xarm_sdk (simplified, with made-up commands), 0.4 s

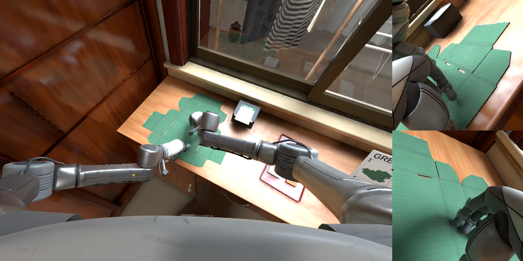R 628 22 18, 1 0 -100, 90 43 1, 56, tips 13 16 133, 25 89 135, 6 86 135, -11 89 131. L 478 92 7, 15 -7 -99, -65 74 -15, 27, tips 15 -20 121, 17 -80 123, 7 -47 81, -11 -44 72. Base. Head 2 58. Camera 121 3 816, 53 2 -85, 4 -100 0
right.set_servo_cartesian([627.8, 22.0, 17.7, 179.6, 0.0, 115.5])
right.set_gripper_position(455)
right.move_thumb(13.0, 16.1, 132.9)
right.move_index(25.2, 89.3, 134.9)
right.move_middle(6.3, 86.3, 134.6)
right.move_ring(-11.2, 88.7, 131.3)
left.set_servo_cartesian([477.5, 91.5, 7.0, -171.1, 3.9, -138.2])
left.set_gripper_position(225)
left.move_thumb(14.7, -19.9, 121.4)
left.move_index(16.7, -80.2, 123.5)
left.move_middle(6.6, -47.0, 80.6)
left.move_ring(-10.9, -43.6, 71.8)
base.move(0.0, 0.0, 0.0)
head.move(2.0, 58.1)

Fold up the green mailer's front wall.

right.set_servo_cartesian([624.0, 19.6, 4.7, 180.0, 0.1, 115.2])
right.set_gripper_position(472)
right.move_thumb(12.1, 14.6, 133.5)
right.move_index(25.1, 88.2, 135.1)
right.move_middle(6.3, 87.3, 135.0)
right.move_ring(-11.3, 88.6, 131.3)
left.set_servo_cartesian([490.0, 83.8, 6.8, -165.9, 5.5, -138.2])
left.set_gripper_position(173)
left.move_thumb(14.9, -23.0, 122.6)
left.move_index(16.6, -79.3, 123.1)
left.move_middle(6.4, -47.4, 80.4)
left.move_ring(-10.9, -42.8, 71.3)
base.move(-0.3, 0.1, 0.0)
